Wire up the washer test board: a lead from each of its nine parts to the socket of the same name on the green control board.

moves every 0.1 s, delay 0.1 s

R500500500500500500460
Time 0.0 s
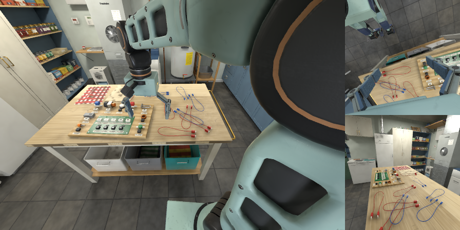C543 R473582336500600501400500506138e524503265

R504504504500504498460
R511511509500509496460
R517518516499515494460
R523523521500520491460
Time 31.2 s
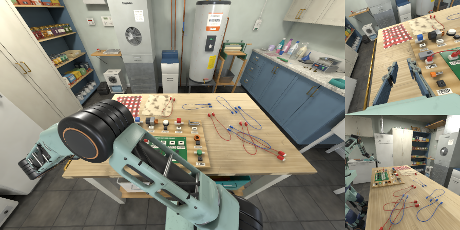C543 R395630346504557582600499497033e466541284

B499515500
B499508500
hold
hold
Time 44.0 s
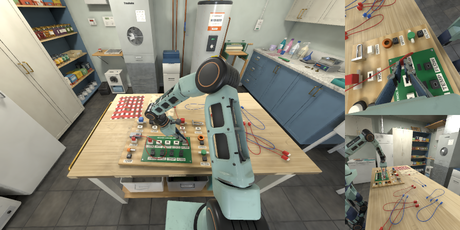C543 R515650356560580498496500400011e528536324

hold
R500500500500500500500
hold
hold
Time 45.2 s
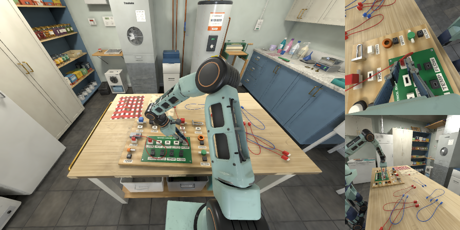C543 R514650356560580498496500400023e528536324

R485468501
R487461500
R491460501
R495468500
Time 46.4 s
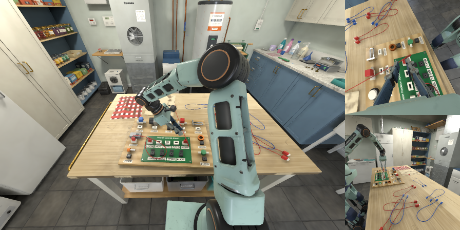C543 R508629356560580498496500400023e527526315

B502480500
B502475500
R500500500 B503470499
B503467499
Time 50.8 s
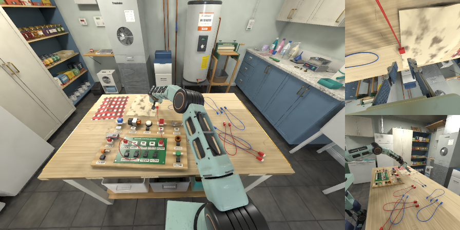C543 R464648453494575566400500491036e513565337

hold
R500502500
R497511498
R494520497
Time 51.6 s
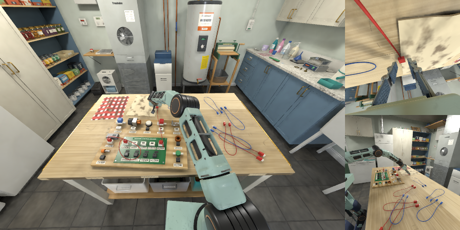C543 R462659453494575566400500491036e510571338

R500505501
hold
hold
R500500500500500500464
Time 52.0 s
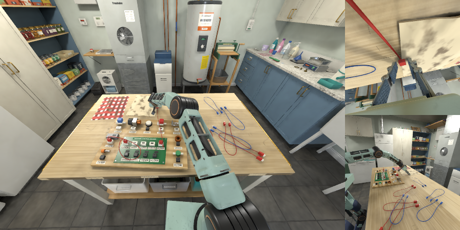C543 R462661453494575566400500491036e509574338

hold
hold
hold
hold
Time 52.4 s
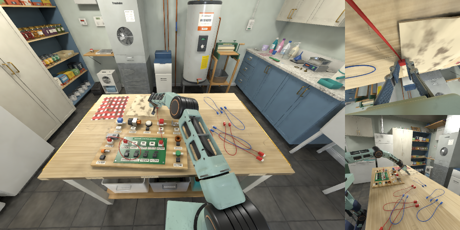C543 R462661453494575566400500491021e509574338

hold
hold
hold
R500485499
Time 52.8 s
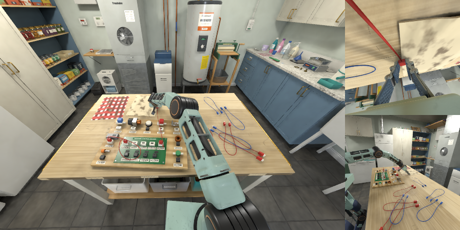C543 R462661453494575566400500491021e509574338

R499469497500498498500e507480497
R496459489501493493500e507469493
R492458482502487488500
R488463476502484484500
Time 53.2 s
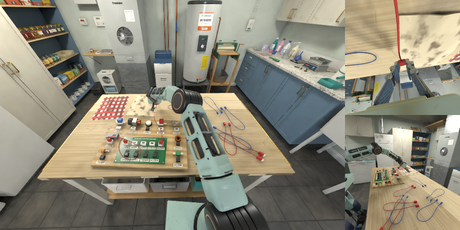C543 R461647450494574567402507483021e511565336

R488467474501483483500
R488469473501482482500
R489469473502481482500
R489470474502482482500
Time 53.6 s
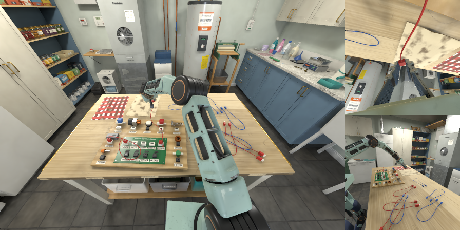C543 R456633439495573568415532459021e511549330

R488470474501482482500
R487470473501483482500
R487470472501482482500e503479484
R488471472501482482500e504480485
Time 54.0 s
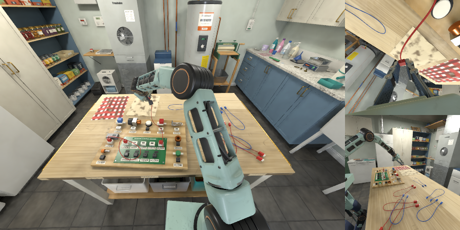C543 R451619427496572569440554441021e511538322

R489472472502482482500e502481483
R487473471502482482500e500482482
R486473471501483482500
R486473470501483482500
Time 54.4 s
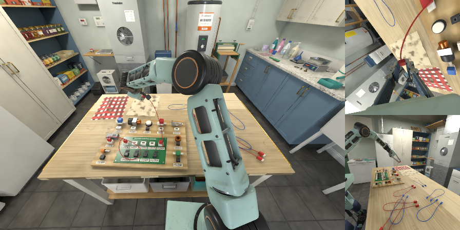C543 R446607414497571570475568431021e512529314

R487475470501483482500
R487477470501483482500
R487480471501483482500
R488486474501483481500
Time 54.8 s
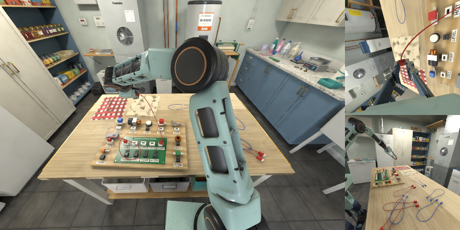C543 R440596401499570571513571430021e511522306

R488491476501483481500
R488499479500483481500
R489505483501483482500
R490513486501483482500
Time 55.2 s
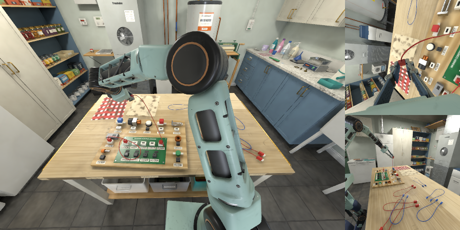C543 R435594391500570572549562439021e509520302

R491519488501483482500
R492527491500483482500
R493533494500483481500e490512512
R493538497501483481500e488516514
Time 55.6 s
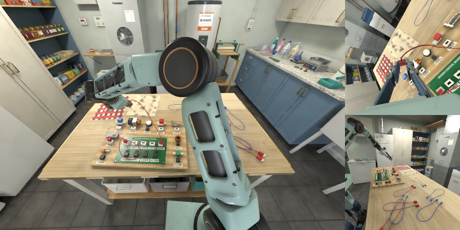C543 R431603386501569573578545457021e506522303

R493540498501483482500
R494542498500483482500
R494542498500483481500
R495542498500485482500
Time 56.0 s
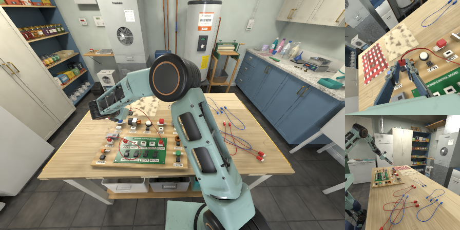C543 R428621385502568574596519480021e500529309

R495541498500486484500
R497538499500491490500
R499534499e490519511
R499523499500499500500
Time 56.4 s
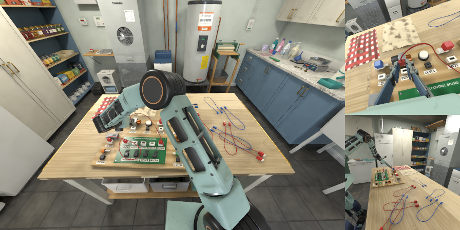C543 R426638385503567574600499496021e492538313

R500512500
R500505500
hold
R500500500
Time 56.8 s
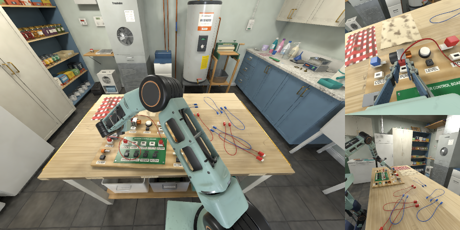C543 R426644385503567574600500497021e490542315

hold
hold
hold
R500499500
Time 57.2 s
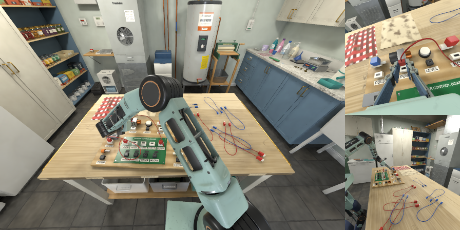C543 R426644385503567574600500497021e490542315

hold
hold
hold
R499503500
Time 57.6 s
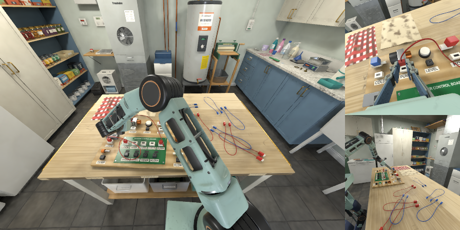C543 R426643385503567574600500496021e491542315

R498507499501500499500
R497509499
R498508499
R499508499
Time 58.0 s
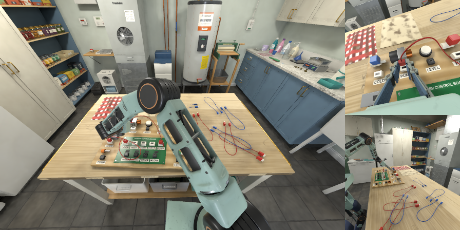C543 R425646384503566575600499496021e489544315

R499508500
R500506500
R500505500
R500505500
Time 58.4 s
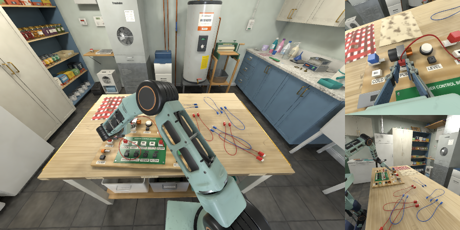C543 R425649384503566575600499496021e488546316

R500505500
R500505500
R501506500
R501509500
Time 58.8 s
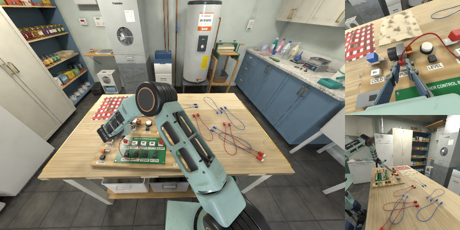C543 R425651384503566575600499497021e487547317

R501512501
R500514501
R500516501
hold
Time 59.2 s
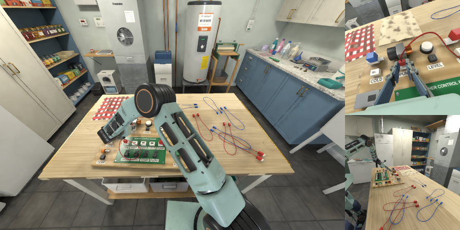C543 R424652385503565576600499496021e485548317

hold
R501506501
R501502501
R501501500
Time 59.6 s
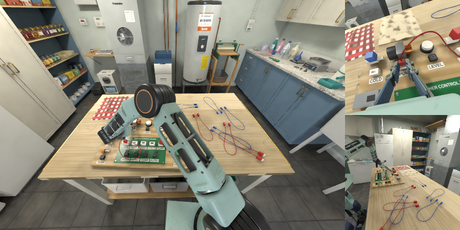C543 R425653384503565576600499497021e485549317

hold
hold
R501501500500500499512
hold
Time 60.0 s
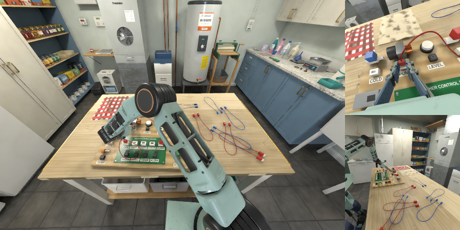C543 R425653384503566575600499497021e486548316

hold
hold
R499493494
R498482484
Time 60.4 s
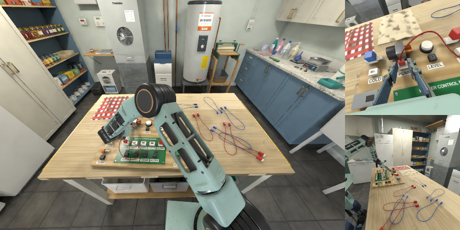C543 R425653384504566575600498497033e486548316

R499467479499501502500e510476489
R501452482499503504500e518468486
R509451492498507508500
R519465502495512514500
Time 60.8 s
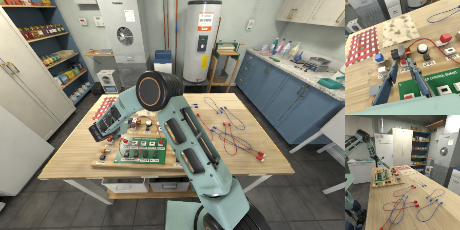C543 R425637376503567575600503494033e490538312

R527480511493516518493
R533492515493518518500
R536498515493518518500
R538499515493518518500
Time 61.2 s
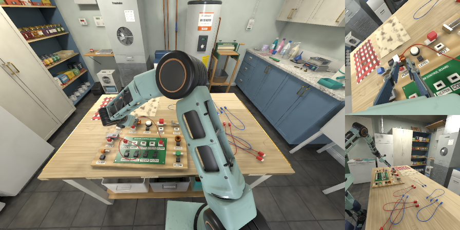C543 R438629381501574567591527469026e503528309

R538499515493518517500
R538499515494519516500
R538499515494520516500e528494500
R538499515495520516500e527495500
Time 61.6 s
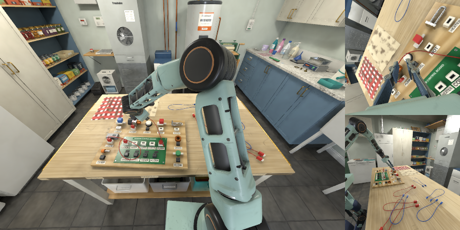C543 R455629387499580560569544443026e516523309

R538500515495520515500
R538499516495521515500
R538499515496521515500
R539500515497521515500
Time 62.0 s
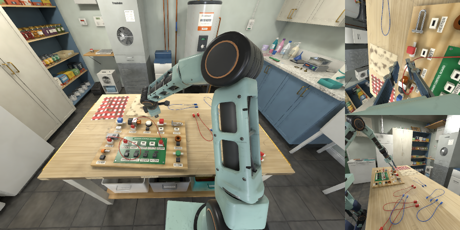C543 R471628394497584555536552423026e527521308

R539500515497521515500
R539500515498522515500
R539500515498522515500
R539500514498521514500
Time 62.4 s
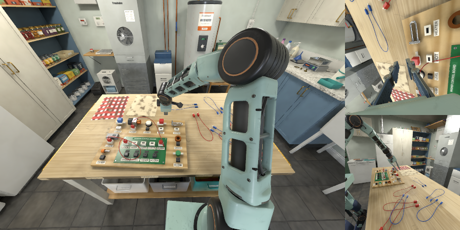C543 R488628400494585553498553415026e535519307

R540500515499521514500
R539500515500521515500
R539500514500522515500
R538500514499521515500
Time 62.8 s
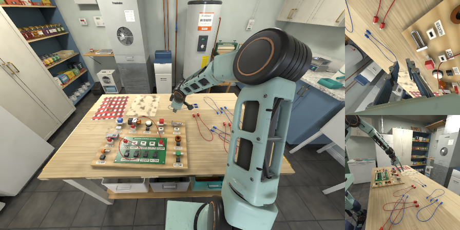C543 R506628407492584554459546422026e543519306

R538500514500520516500
R539501515501521516500
R537503513501520516500
R536507513502520517500
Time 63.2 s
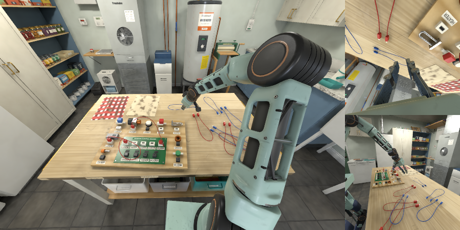C543 R522629413490582557427533440026e551521305

R537512513502519517500
R534516512501519517500
R530523511501518516500
R525530510501514514500
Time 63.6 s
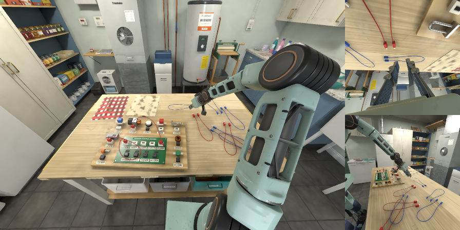C543 R538635418486577562407511465026e561526307

R516532508501509510500
R508529505
R500519503500501501500
R499507501500501500500
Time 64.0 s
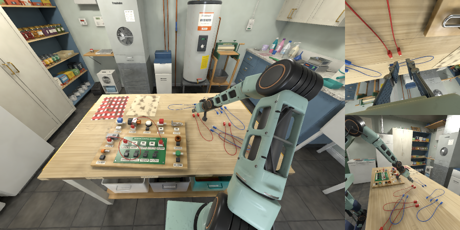C543 R544648421483575564403500475026e567534313

hold
hold
hold
R501513502500500500495
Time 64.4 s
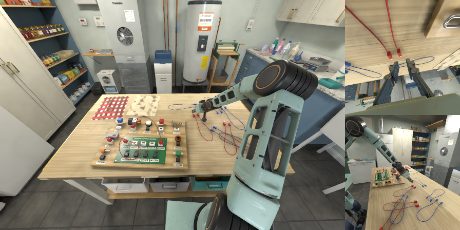C543 R544648422484575564403500476026e566535315

R502525505501500500500
R501528506
R501524504
R500517502
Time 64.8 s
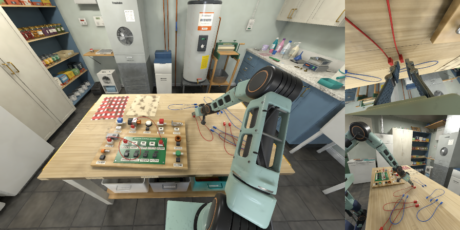C543 R544658423484574565403500476021e565540319

R500512502
hold
hold
hold
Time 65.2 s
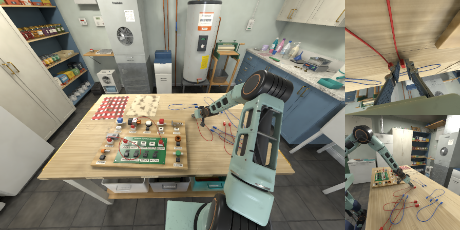C543 R544662424484574565403500476021e565544322

R500500500500499500479
hold
hold
hold
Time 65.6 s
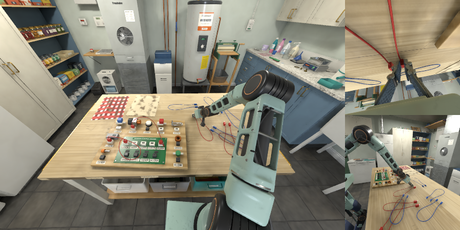C543 R544662424483574565403500475012e565544322

hold
hold
hold
hold
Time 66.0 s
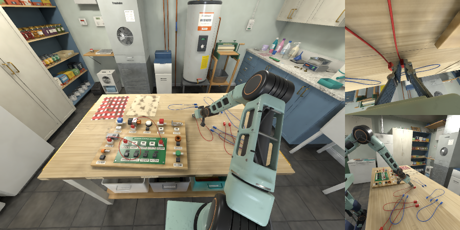C543 R544662424483574565403500475011e566544322

R499485500500500499500
R498469498499500498500
R493456494497497492500
R487453489495494487500
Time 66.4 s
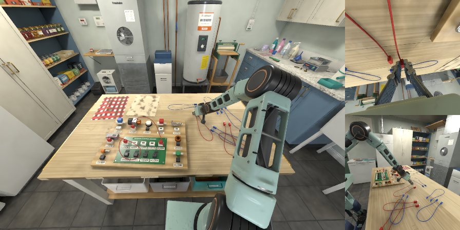C543 R544653423485575564403502475011e564540320

R480454485493492482500e462463479
R477458482492491479500e460469480
R474466479491490478500
R470475475490490479500
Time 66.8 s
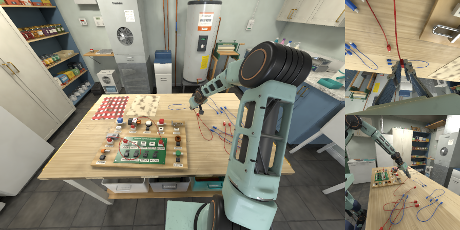C543 R535634417500583555411525462011e550524310

R466485471489490480500
R463493468488490480500
R461498467488489480500
R461500467487489481500
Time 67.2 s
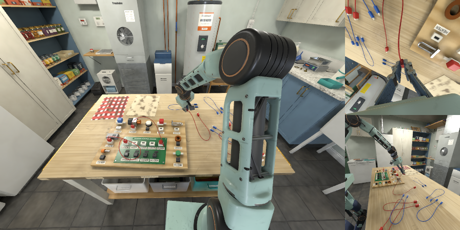C543 R520628404518588543428542444011e535519306

R460501465486489482500
R460501465486489482500
R461501466485490483500
R460501466484490483500
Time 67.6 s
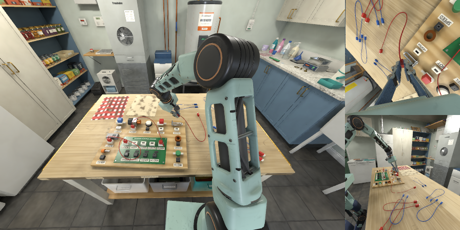C543 R503628389536588530451545425011e523520307

R460502466484490484500
R461502465484489484500
R461502465483490485500
R461502466482491485500
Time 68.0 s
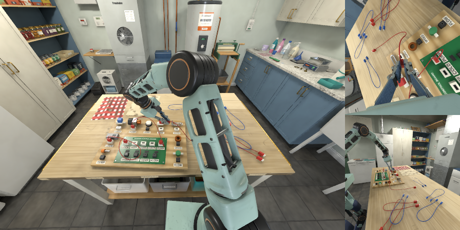C543 R485629374554583516474534410011e509528312

R463502467482491486500
R463503467482491486500
R465507468482492487500
R469514472483494489500
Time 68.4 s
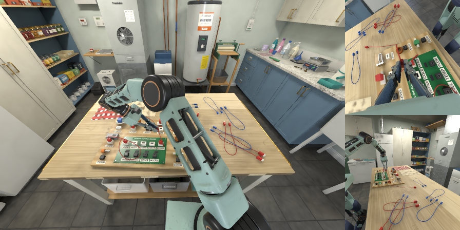C543 R469630359569572503492512401011e491542316

R482522484490497494500e478535506
R495527495497499498500
R501521500
R501512500
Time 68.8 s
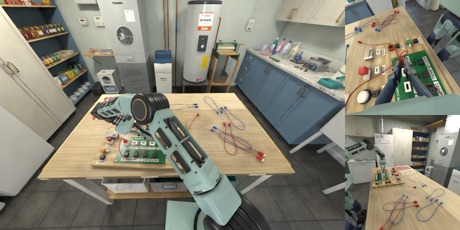C543 R462639353575566497496500400011e481556318

R500505500
hold
hold
R500500500
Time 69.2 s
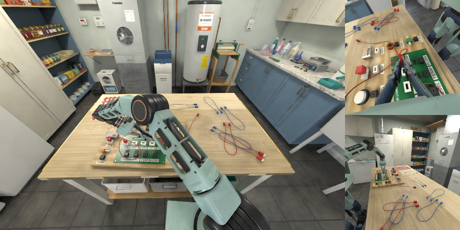C543 R462641353575566497496500400011e480558318

R500501500
R498504502500500499500
R496507503
R496509504500500499500
